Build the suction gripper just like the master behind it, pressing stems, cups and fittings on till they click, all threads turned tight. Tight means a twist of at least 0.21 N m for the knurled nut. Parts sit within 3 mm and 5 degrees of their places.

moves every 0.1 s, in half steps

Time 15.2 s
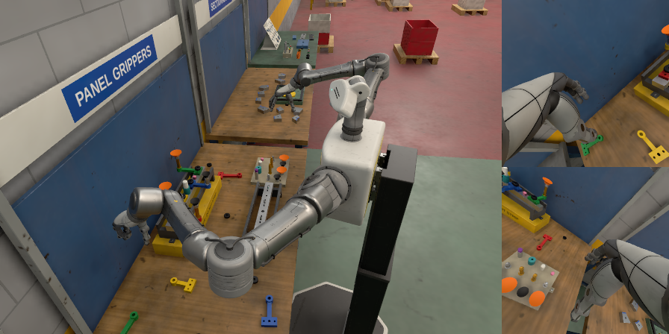C536 R530705656500600500403500523103t509490633i525612635m506613635r489613631e637640620 L392710432501600500593499464066t512490634i526408635m507408635r489456572e480654361

L467592430502496501500r500501500
L468592428501496503500
L468592428499496502500
L467592430499496502500
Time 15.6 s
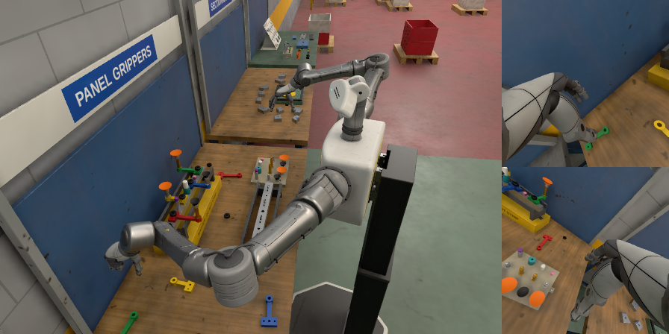C536 R530705656500600500403500523103t509490633i525612635m507613635r489613631e637640620 L384729417501600500594499466067t512491634i526408635m507408635r489457572e481660360

L467594430
L468594431500496500500
L467594433e480546514
L467594433499496502500
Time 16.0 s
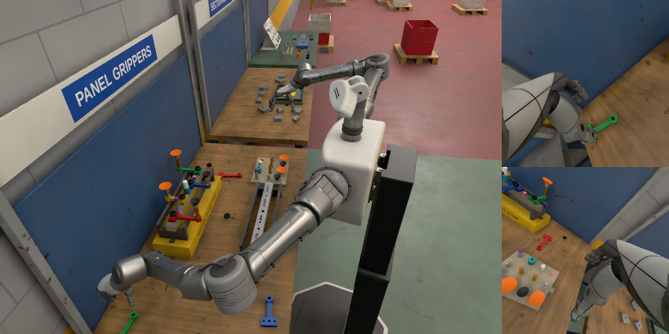C536 R530705656500600500403500523103t509490633i525612635m507613635r489613631e637640620 L377749403501600500595499468067t512491634i526408635m507408635r489457572e479669361

L468590435
L469588438
L474578446
L479566456
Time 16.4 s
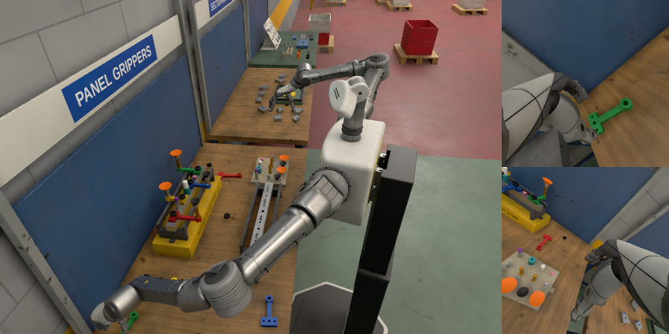C536 R530705656500600500403500523103t509490633i525612635m506613635r489613631e637640620 L371767390501600500595499469067t512491634i526408635m507408635r489457572e475680365

L484552468
L489538480
L496518491
hold
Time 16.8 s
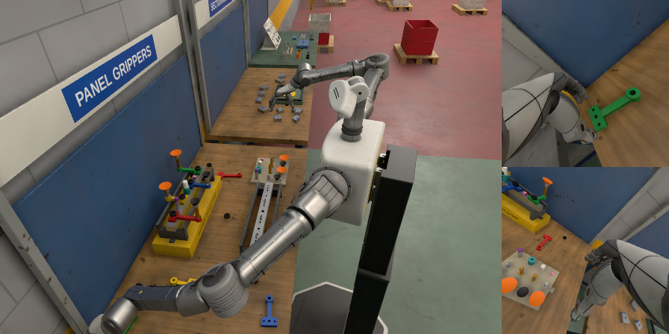C536 R530705656500600500403500523103t509490633i525612635m506613635r489613631e637640620 L369774386500600500595500469067t512491634i526408635m507408635r489457572e472687369

hold
L502498501
hold
L503510502
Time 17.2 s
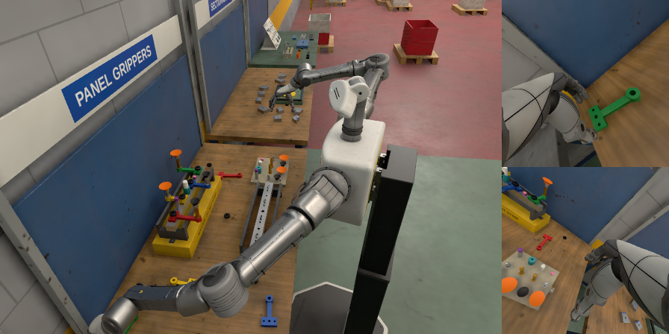C536 R530705656500600500403500523103t509490633i525612635m507613635r489613631e637640620 L369775386500600500595500469067t512491634i526408635m507408635r489457572e472687369

L505528503502500501500
L505542503
L503542502
L501532503
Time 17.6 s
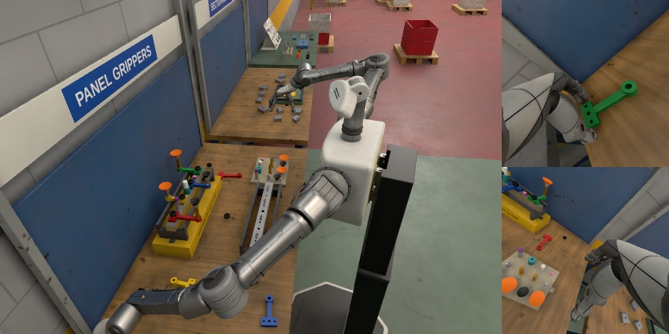C536 R530705656500600500403500523103t509490633i525612635m506613635r489613631e637640620 L369783387500600501595500469067t512491634i526408635m507408635r489457572e472693372

L502514501499500502500
hold
hold
Lt501496500i500504500m500504500
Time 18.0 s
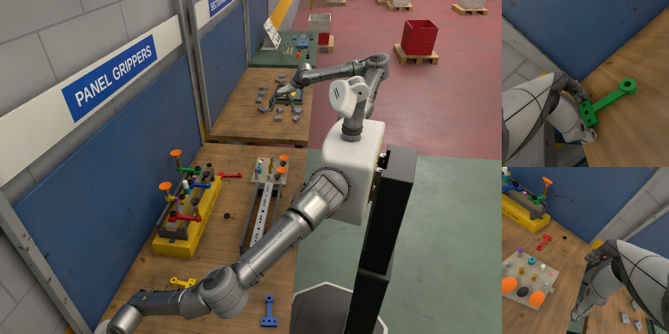C536 R530705656500600500403500523103t509490633i525612635m506613635r489613631e637640620 L369784387499600500595501469067t512491634i526408635m507408635r489457572e471694372

Lt501495500i500505500m500505500
Lt501495500i500505500m500505500
Lt501496500i500505500m500505500
Lt501496500i500505500m500505500
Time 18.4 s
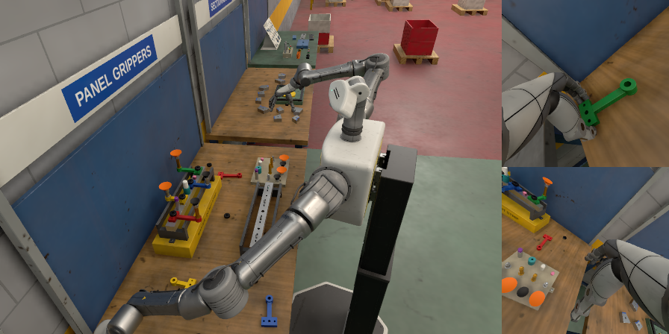C536 R530705656500600500403500523103t509490633i525612635m507613635r489613631e637640620 L369784387499600500595501469055t513485634i526414635m507414635r489457572e471694372

Lt501496500i500505500m500505500
Lt500499500i500501500m500501500
Lt501486498i499506499m500506498r500499498
Lt502472495i499512498m500512497r500500497
Lt503463491i498517497m500516495r500500497
Lt503465491m500516495r500500497
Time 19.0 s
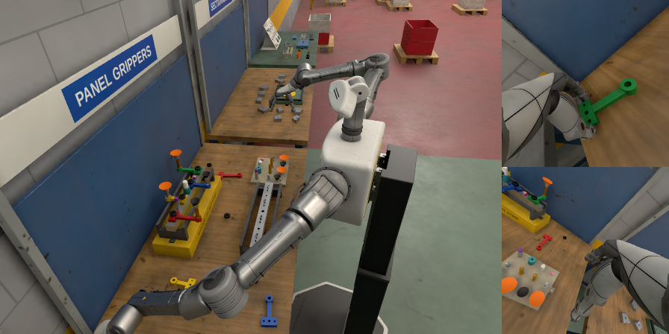C536 R530705656500600500403500523103t509490633i525612635m506613635r489613631e637640620 L369784387499600500595501469050t513483634i526416635m507416635r489457569e471694372

Lt503464490i498519496m499519494r500500497
Lt503464490r500500497
Lt503464490r500500497
Lt503464490m500519495r500499497
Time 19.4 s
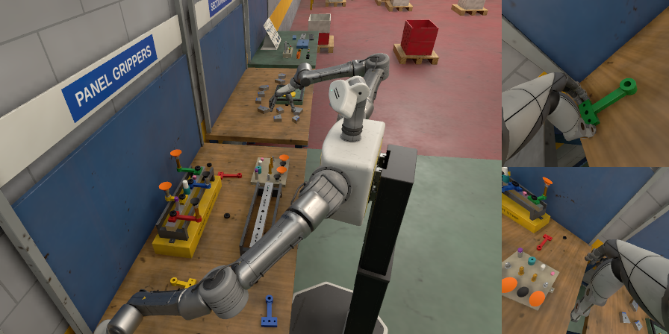C536 R530705656500600500403500523103t509490633i525612635m506613635r489613631e637640620 L369784387499600500595501469050t513482634i525416635m506416635r489457565e471694372

Lt503464490r500499497
Lt503464490r500499497
L504496498t503464490
L505494499t503464490r500499498
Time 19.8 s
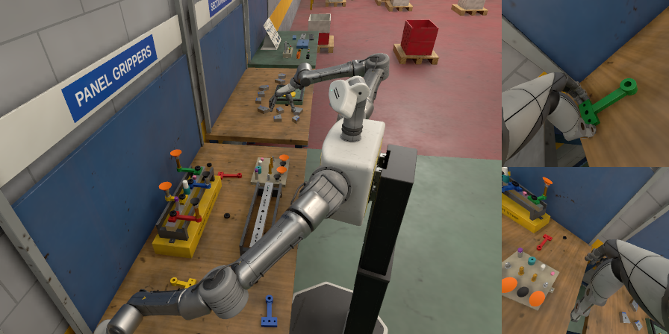C536 R530705656500600500403500523103t509490633i525612635m507613635r489613631e637640620 L369784387499600500595501469050t513482634i525416635m507416635r489455562e471694372

Lt503464490
Lt503464490r500498499
L502498501t503464490
L502494501t503464490
L503474502t503464490
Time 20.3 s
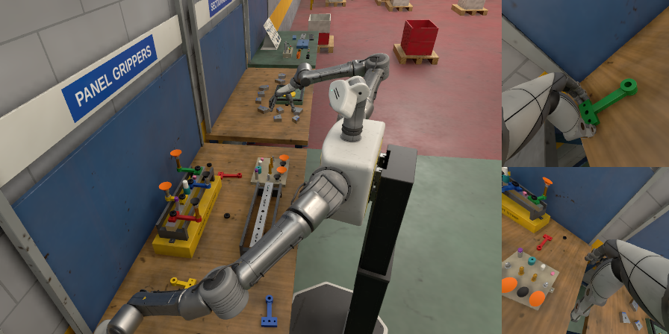C536 R530705656500600500403500523103t509490633i525612635m506613635r489613631e637640620 L369784387499600500595501469050t513482634i525416635m507416635r489453560e472694372

L507450504t503464490e502460485
L516424516t503464490
L526404531t503464490
L541400549t503464490
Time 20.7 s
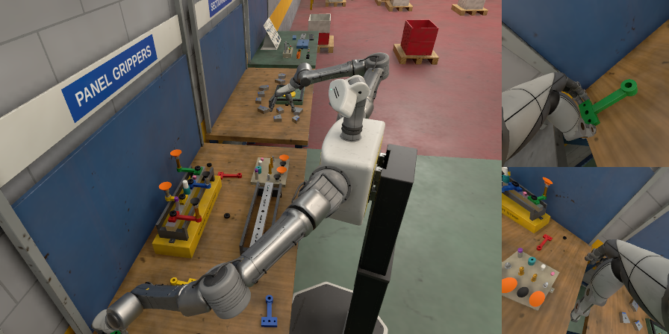C536 R530705655500600500403500523103t509490633i525612635m506613635r489613631e637640620 L372770390499600500595501469050t513482634i525416635m507416635r489453560e475682366

L552404562t502464490
L561414574t502464490
L566422582t502464490
L570432587t502464490
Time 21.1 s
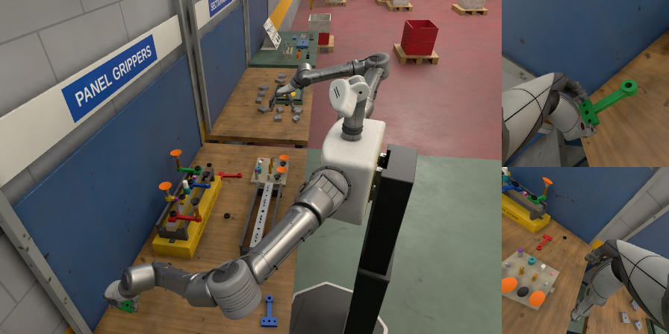C536 R530705656500600500403500523103t509490633i525612635m506613635r489613631e637640620 L383752405499600499595501469050t513482634i525416635m507416635r489453560e481670358

L571438589t502464490
L573444590t502464490i499519497
L574450591501502498500t502464490
L575454594501508498500t502464490
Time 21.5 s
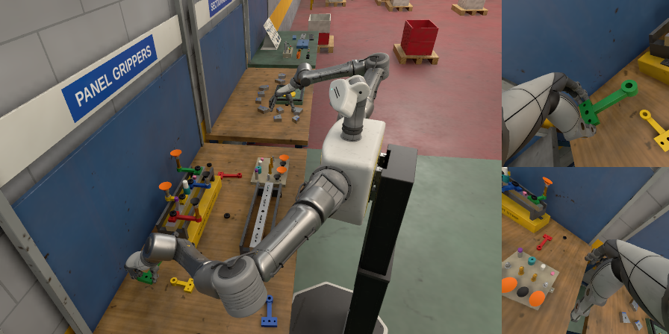C536 R530705656500600500403500523103t509490633i525612635m507613635r489613631e637640620 L398741423499600499595501469050t513482634i526417636m507416635r489453560e484665356

L573458593501514498500t502464490
L571464589501530498500t502464490
L567468585501546498500t502464490
L566470582501558498500t503464490
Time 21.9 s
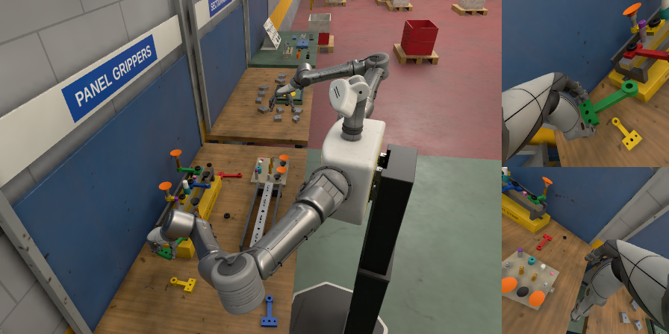C536 R530705656500600500403500523103t509490633i525612635m506613635r489613631e637640620 L412733442498600499587501451050t513482634i526417636m508416635r489453560e483663357

L563472578501564498500t503464490
L562476577501566498500t503464490e478486518
L560478576502570497500t503464490e473488523
L558480575501572498500t503464490
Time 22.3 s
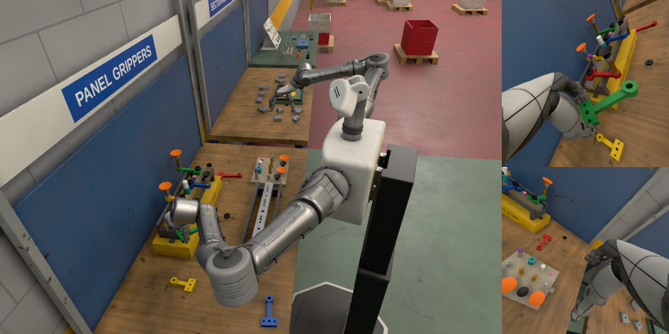C536 R530705656500600500403500523103t509490633i525612635m507613635r489613631e637640620 L425729458499600500555500417050t513482634i526417636m508416635r489453560e479661361

L559480573503574499500t503464490
L557482572503576499500t503464490
L556484571501578498500t503464490
L554486570501578498500t503464490
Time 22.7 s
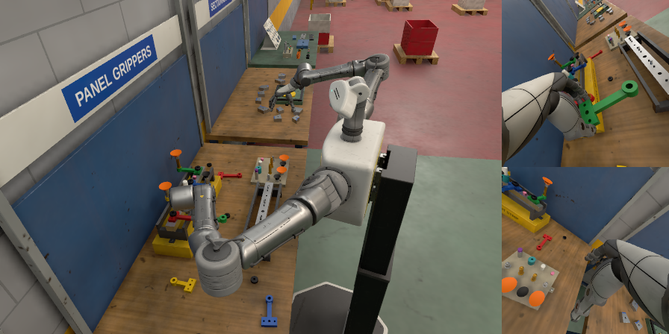C536 R530705656500600500403500523103t509490633i525612635m506613635r489613631e637641620 L436725474499600500505500400050t513482634i526417636m508416635r489453560e471663369

L556486571501580498500t503464490
L557488570501580498500t503464490
L555490569501580498500t503464490
L553490568501580498500t503464490m498519495
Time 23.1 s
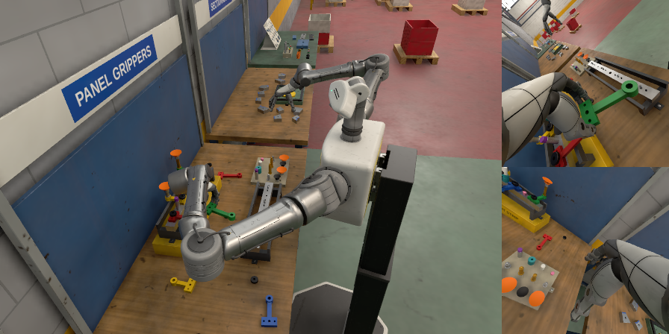C536 R530705656500600500403500523103t509490633i525612635m507613635r489613631e637641620 L447724488499600501451500413050t513482634i526417636m508416635r489453560e459670384

L555492569499582497500t503464490i498519496
L555494569498582499500t503464490e449522625
L555494569500582500500t503464490
L554496566500580500500t503464490
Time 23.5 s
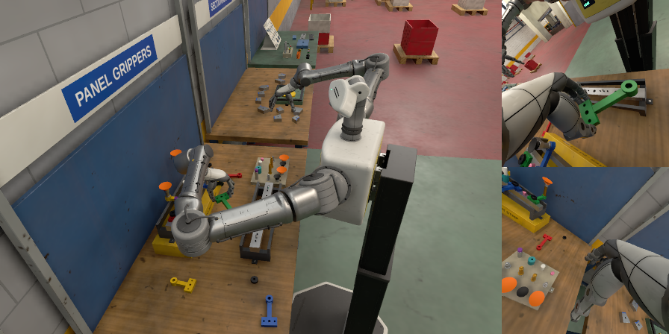C536 R530705656500600500403500523103t509490633i525612635m506613635r489613631e637640620 L458723502500600501411500455050t513483634i526417636m506416635r489453560e448675409

L554498566500580500500t503464490
L554498566500580500500t503464490m500518495
L554500566500580500500t503464490e497506646
L555504564500578500500t503464490e507498645
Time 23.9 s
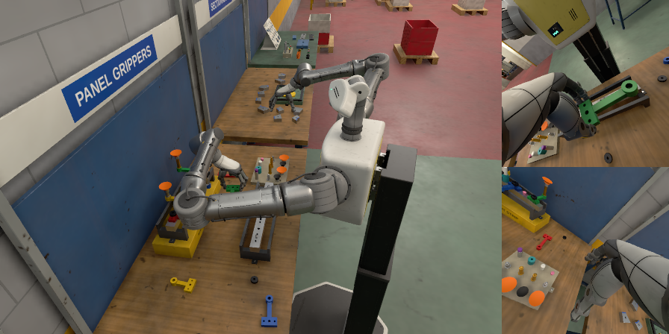C536 R530705656500600500403500523103t509490633i525612635m507613635r489613631e637640620 L469723517500600501401500512050t513482634i526417636m507416635r489453560e445678438

L557504565500576500500t503464490e515470642
L556506567499576502500t503464490e522440638
L556508567499576502500t503464490e534424642
L556512567500574500500t503464490e550426637
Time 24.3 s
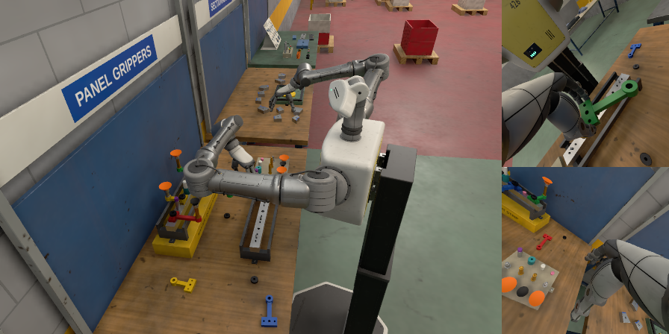C536 R530705656500600500403500523103t509490633i525612635m507613635r489613631e637640620 L480725531501600499423501563050t513482634i527417636m507416635r489453560e450668466

L556514567502572501500t503464490e562432633
L558520568502570501500t503464490e575440626
L558524568502570501500t503464490e586454623
L556532567502566501500t503464490e587486610
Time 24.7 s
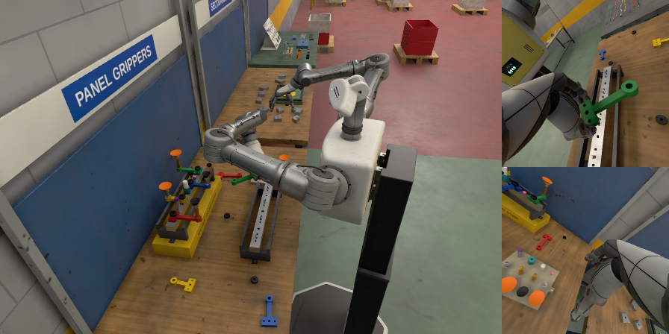C536 R530705656500600500403500523103t509490633i525612635m506613635r489613631e637640620 L492730546501600499464501593050t513482634i527417636m507416635r489453560e464655493

L556540567502564501500t504464490e582522594
L554554563502560501500t504464490e579546580
L549562556503552502500t504464490e575550571
L538568543503538502500t504464490
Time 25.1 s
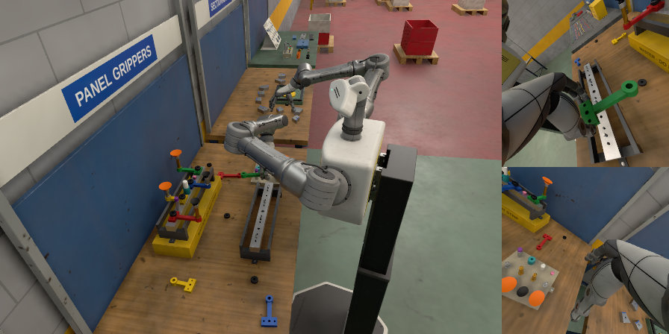C536 R530705656500600500403500523103t509490633i525612635m507613635r489613631e637640620 L503741560500600498507502600050t513482634i527417636m507416635r489453560e481662510

L525566528503524502500t504464490e544562532
L514560512503512499500t504464490e523570513
L505546503503504499500t504464490e513554505
L501526498t504464490e506532501
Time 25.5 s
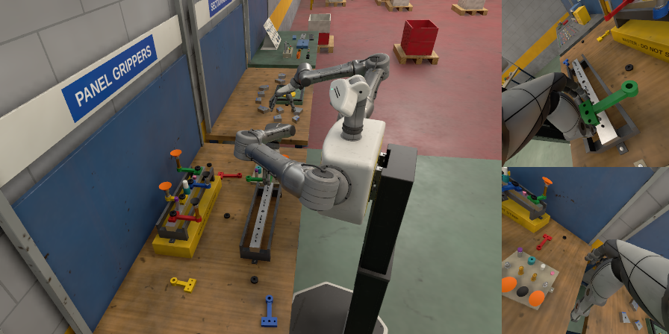C536 R530705656500600500403500523103t509490633i525612635m506613635r489613631e637640620 L506753565500600499519501598050t513482634i527417636m507416635r489453560e486674514

Lt504464490
Lt504464490
Lt504464490
Lt504464490
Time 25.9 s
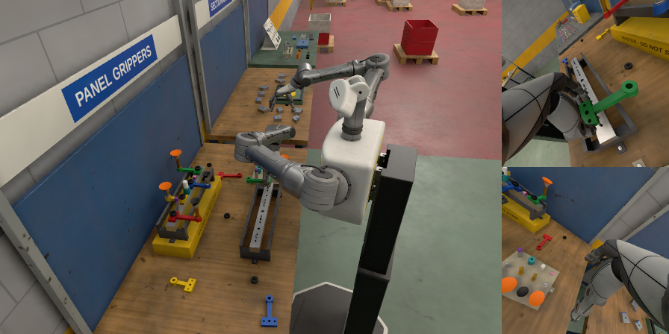C536 R531705656500600500403500523103t509490633i525612635m506613635r489613631e637640620 L506755565500600499519501598050t513482634i527417636m507416635r489453560e486675514

Lt504464490
L500498496t504464490
L499498495t504464490
Lt504464490
Lt504464490
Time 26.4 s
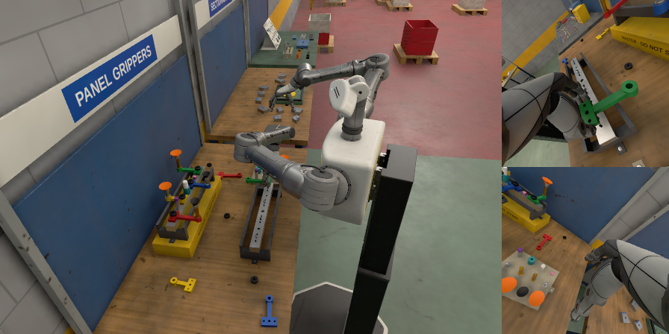C536 R530705656500600500403500523103t509490633i525612635m507613635r489613631e637640620 L506755565500600500519500598050t513482634i527417636m507416635r489453560e486675514

L502498497t504464490
Lt504464490
Lt504464490
Lt504464490
Lt504464490
Lt504464490
Lt504464490
L502498497502498504500t505464490
L499502497504498509500t505464490
L499506497503498511500t505464490
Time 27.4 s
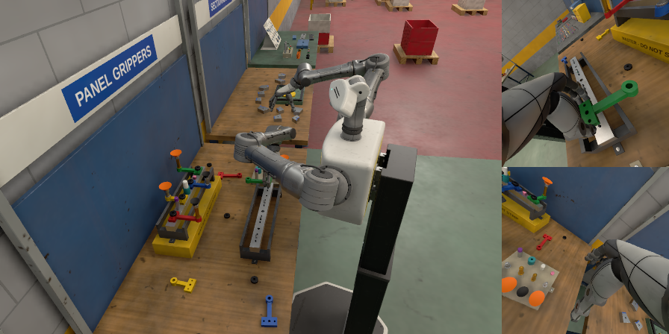C536 R530705656500600500403500523103t509490633i525612635m506613635r489613631e637640620 L506755565496600501518500598050t513482634i527417636m507416635r489453560e486675514

L501508498t505464490
L502510497t505464490
L500510496t505464490
L500508496t505464490
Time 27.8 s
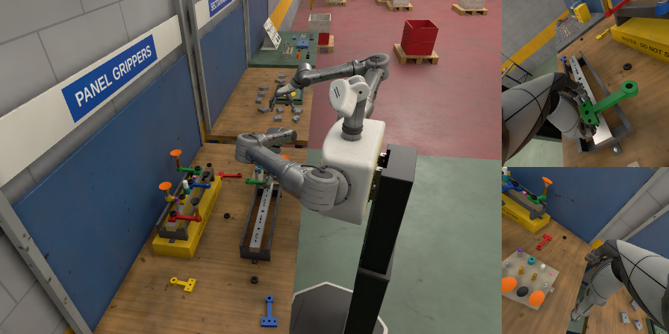C536 R530705656500600500403500523103t509490633i525612635m506613635r489613631e637640620 L506758565495600501517500599050t513482634i527417636m507416635r489453560e487676514

L499508497t505464490i497519496
L501508498t505464490
L502508497t505464490
L502510497t505464490m499518495
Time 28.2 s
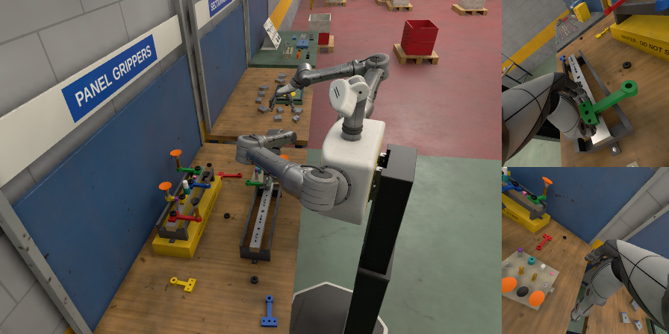C536 R530705656500600500403500523103t509490633i525612635m506613635r489613631e637640620 L506760565495600501517500599050t513482634i525417636m507416635r489453560e488678515

L500510496t505464490e506522501
L500510496t505464490e506524501
L502508497t505464490e505520499
L502508497t505464490
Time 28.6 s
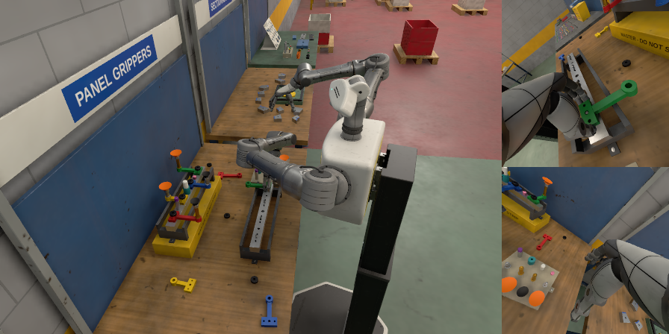C536 R530705656500600500403500523103t509490633i525612635m506613635r489613631e637640620 L505763565495600501517500599050t513483634i525417636m507416635r489453560e488682514

L502510497t505464490
L502508497t505464490
Lt505464490
L502500497t505464490
Lt505464490
Lt505464490
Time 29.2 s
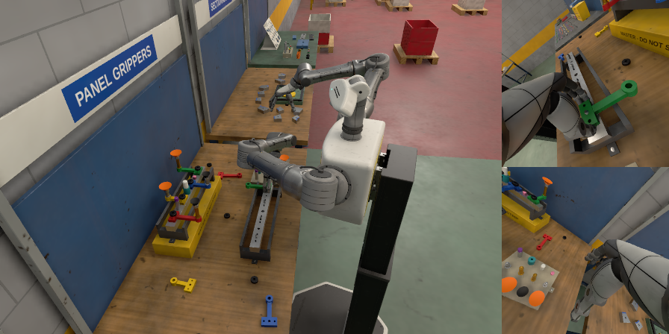C536 R530705656500600500403500523103t509490633i525612635m506613635r489613631e637640620 L505764565495600501517500598050t513483634i525417636m507417635r489453560e488683514

L502498497t504464490
Lt504464490i499519496
Lt504464490
Lt504464490
Lt504464490
Lt504464490
Lt504464490
Lt504464490
Lt503470493i498515497m499514497
Lt501488498i499506499m500506499
Lt500501500i500499500m500500501
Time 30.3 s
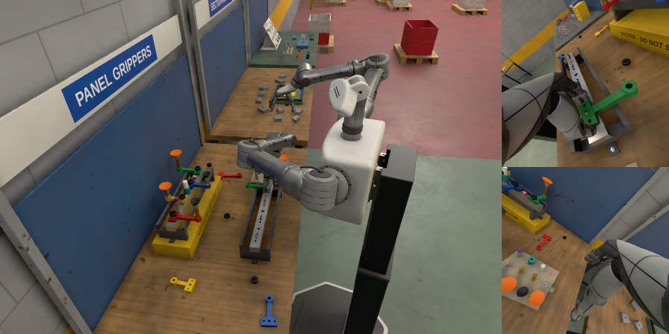C536 R530705656500600500403500523103t509490633i525612635m507613635r489613631e637640620 L506764565495600501517500599051t513484634i526416636m507416635r489453560e488683514

Lm500499500
Li500499500m500499500
Lt500499500i500499500m500499500
Lt500501500i500497500m500497500
Lt499506500i500494500m500493500r500501503
Lt499507500i500494500m500490500r500501505
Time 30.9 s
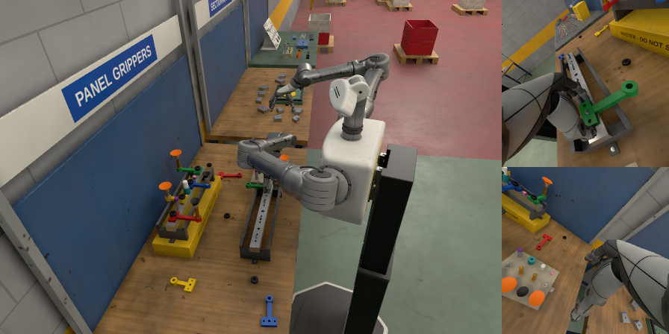C536 R530705656500600500403500523103t509490633i525612635m506613635r489613631e637640620 L506764565495600501517500599058t512487634i526412636m507413635r489453561e488683514

Lt499504500m500490500r500501506
Lt500500499i500499500r500501506
Lt500498500r500501505
Lr500502504
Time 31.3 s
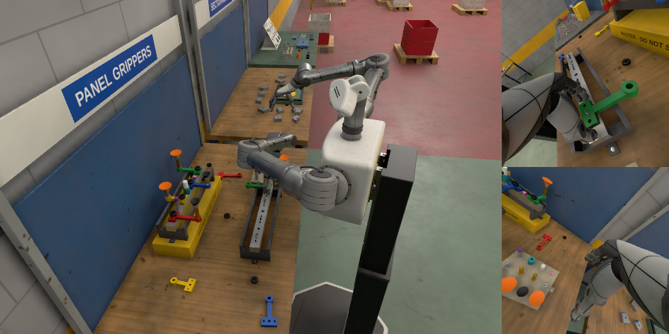C536 R530705656500600500403500523103t509490633i525612635m507613635r489613631e637640620 L506764565495600501517500599068t512490634i526409636m507404635r489455568e488683514

Lm499500500
Lr500501502
L500496496t500501500i499499500
L500480496
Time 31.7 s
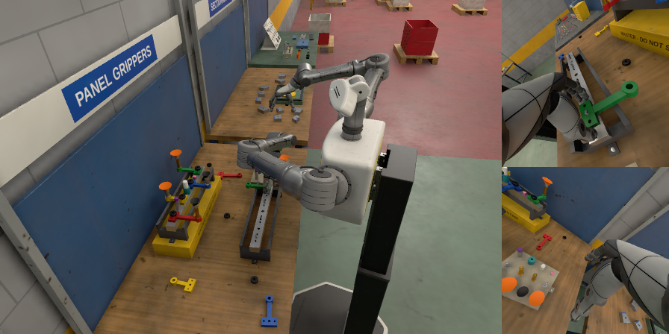C536 R530705656500600500403500523103t509490633i525612635m506613635r489613631e637640620 L505764565495600501517500599068t512490634i526408636m506403635r489457571e488683514

L499462495500498500500m500501500
L491452483500490500500t500501500m501503500
L482454467500480500500m501504500e464462479
L467462449501462498500e444464461
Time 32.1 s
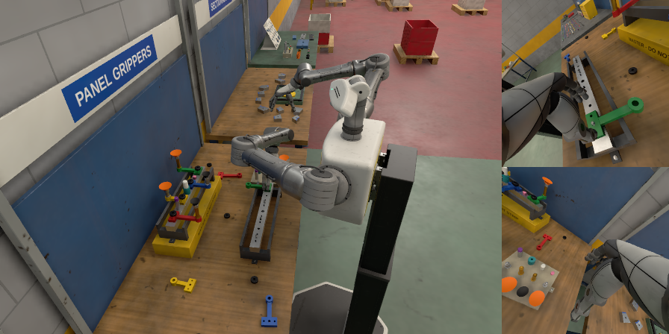C536 R530705656500600500403500523103t509490633i525612635m507613635r489613631e637640620 L503755561494600501507499600067t512490634i525408636m507407635r489457571e483677511

L456470433499444497500e431474444
L452480426499430497500
L452488426499424497500
L454492427499418497500
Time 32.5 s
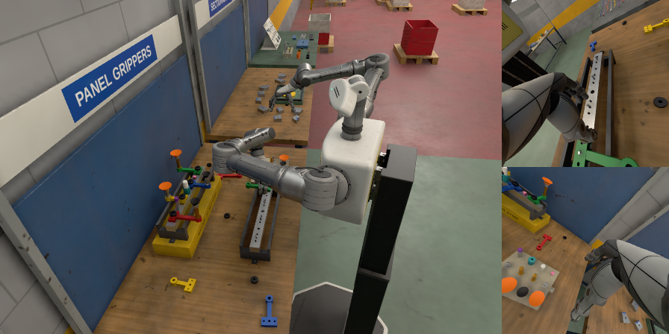C536 R530705656500600500403500523103t509490633i525612635m506613635r489613631e637640620 L493751546495600499459499591067t512491634i525408636m507407635r489457571e467673496

L457494431499416497500e429500399
L458496432500414496500e435496393
L457498434500414496500e441500385
L459500435499414497500e448498378
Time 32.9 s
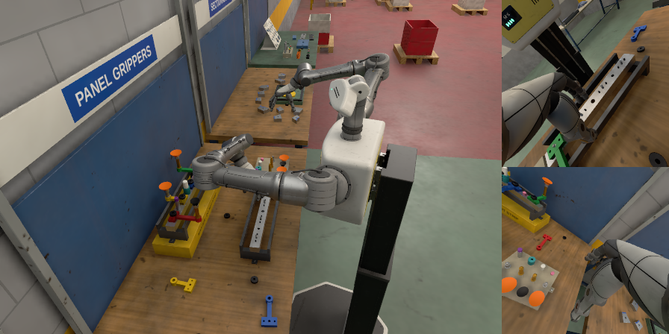C536 R530705656500600500403500523103t509490633i525612635m506613635r489613631e637640620 L485750533498600498414499550067t512491634i525408636m507407635r489457571e452672473

L461502436501414498500e457498374
L460502438501414498500e466496367
L460502438501414498500e476490366
L461506436502414497500e486486365
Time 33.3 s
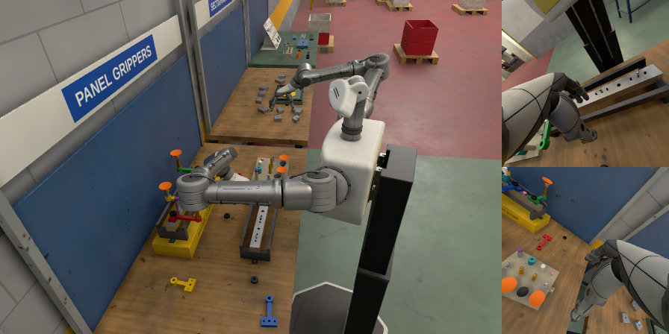C536 R530705656500600500403500523103t509490633i525612635m506613635r489613631e637640620 L476751520500600498400500491067t512491634i525408636m507407635r489457571e445671446

L459504435503414499500
L460504433503416499500
L458506432502418501500
L458508429502418501500e522468386
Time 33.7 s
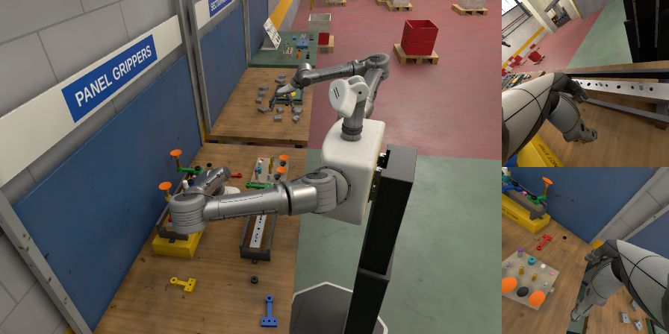C536 R530705656500600500403500523103t509490633i525612635m507613635r489613631e637640620 L467753507501600499424500435067t512491634i525408636m507407635r489457571e446666418

L454508427502420501500
L452510424502424501500
L450512418502432501500
L445516411502452501500
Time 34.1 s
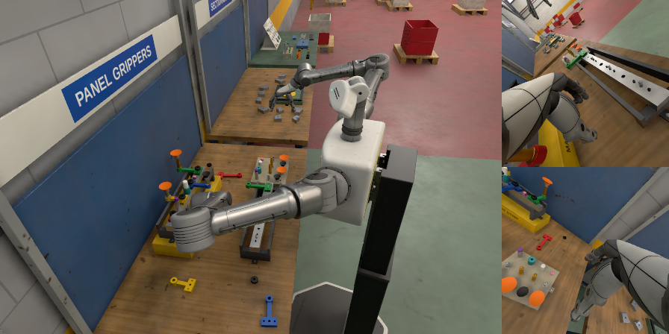C536 R530705656500600500403500523103t509490633i525612635m506613635r489613631e637641620 L457755491501600500466500406067t512491634i525408636m507407635r489457571e453660395

L439518402502474501500
L433522396500488500500e533488443
L434526395e530498453
L433528396499500502500e526512459
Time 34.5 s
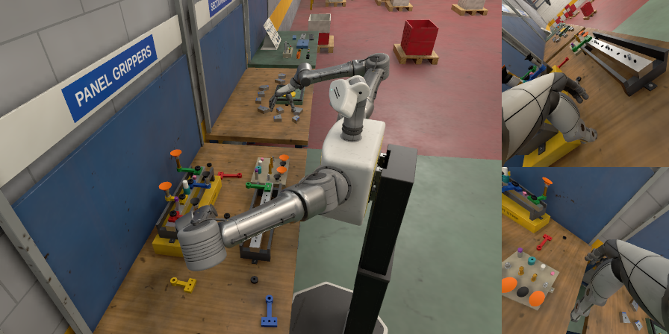C536 R530705656500600500403500523103t509490633i525612635m506613635r489613631e637640620 L443760470501600501475501403067t512491634i525408636m507407635r489457571e461659381

L434530397e523522465
L434534397e519524472
L440540403e514528480
L447544416e505532491
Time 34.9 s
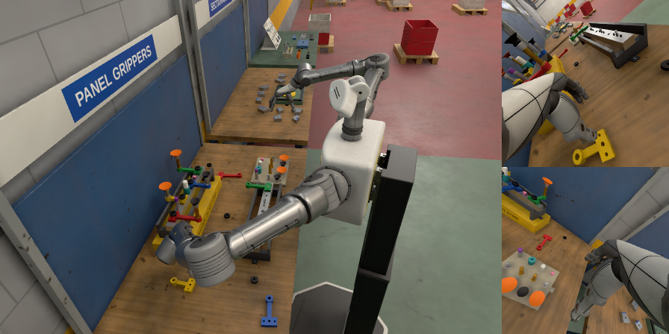C536 R530705656500600500403500523103t509490633i525612635m507613635r489613631e637640620 L430768449500600501474501403067t512491634i525408636m507407635r489457571e466664374

L457544434
L473542454
L485538473
L495524488
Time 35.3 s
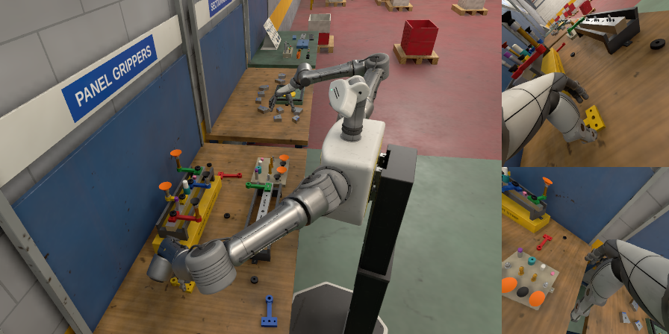C536 R530705656500600500403500523103t509490633i525612635m506613635r489613631e637640620 L424777441500600501474501403067t512491634i525408636m507407635r489457571e466670374

hold
hold
hold
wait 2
L502498501
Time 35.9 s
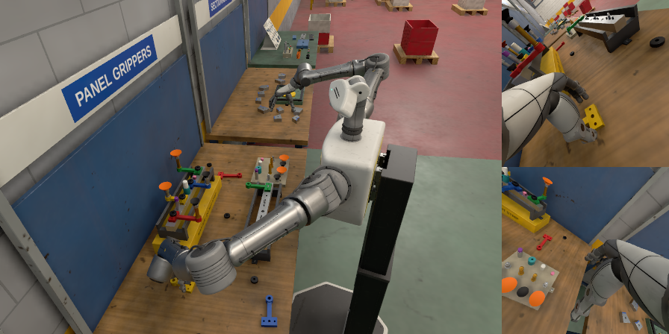C536 R530705656500600500403500523103t509490633i525612635m506613635r489613631e637640620 L424777441500600500474500403067t512491634i525408636m507407635r489457571e466671374

L501498503
hold
hold
hold
L501514498
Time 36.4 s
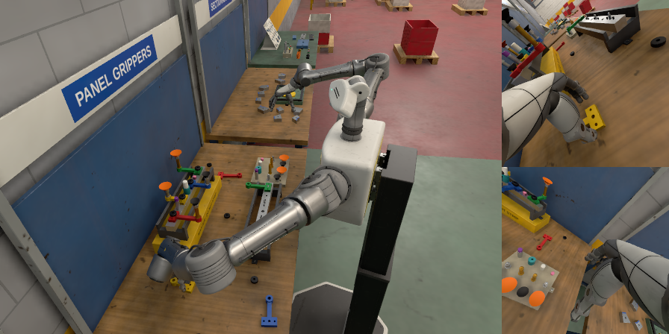C536 R530705656500600500403500523103t509490633i525612635m506613635r489613631e637640620 L424777441500600500474500403067t512491634i525408636m507407635r489457571e465671374

L500530500500502500500
L500536500
L501528498
L501516498
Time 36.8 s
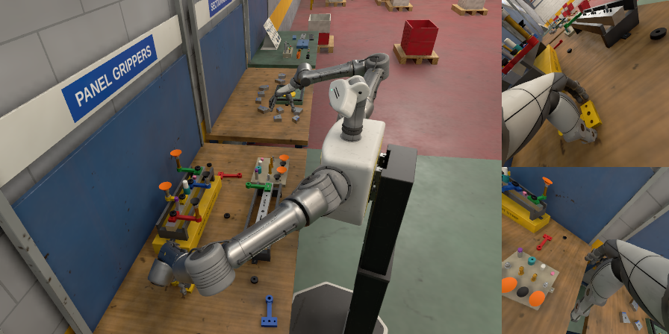C536 R530705656500600500403500523103t509490633i525612635m506613635r489613631e637640620 L424783442500600500473500404067t512491634i525408636m507407635r489457571e464676376

hold
L501498498
Lt500499500i500501500m500502500
Lt501496500i500504500m500505500
